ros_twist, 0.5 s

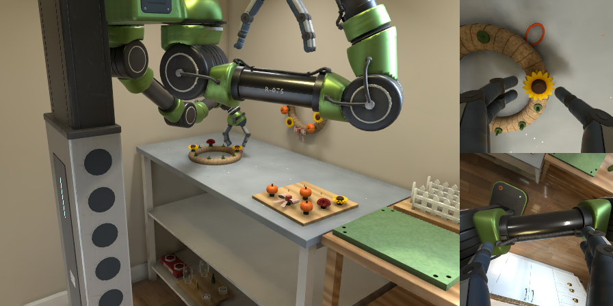R 173 -374 1350, -1 1 -100, 48 -88 -1, 126, tips 0 -75 146, 12 74 147, -12 74 147. L 697 458 868, 0 0 -100, 58 -81 0, 54, tips 0 36 145, 12 -35 146, -12 -36 147. Base. Camera -362 -985 1371, 55 78 -30, 82 -58 1

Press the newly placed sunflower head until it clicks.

right_twist: {linear: {x: 0.000, y: 0.000, z: 0.000}, angular: {x: 0.00, y: 0.00, z: 0.00}}
right_gripper: {position: 0.126}
right_thumb: {thumb_x: 0.000, thumb_y: 0.000, thumb_z: 0.000}
right_index: {index_x: 0.000, index_y: 0.000, index_z: 0.000}
right_middle: {middle_x: 0.000, middle_y: 0.000, middle_z: 0.000}
left_twist: {linear: {x: -0.028, y: 0.040, z: -0.014}, angular: {x: 0.00, y: 0.00, z: 0.00}}
left_gripper: {position: 0.054}
left_thumb: {thumb_x: 0.000, thumb_y: 0.000, thumb_z: 0.000}
left_index: {index_x: 0.000, index_y: 0.000, index_z: 0.000}
left_middle: {middle_x: 0.000, middle_y: 0.000, middle_z: 0.000}
cmd_vel: {linear: {x: 0.000, y: 0.000}, angular: {z: 0.000}}
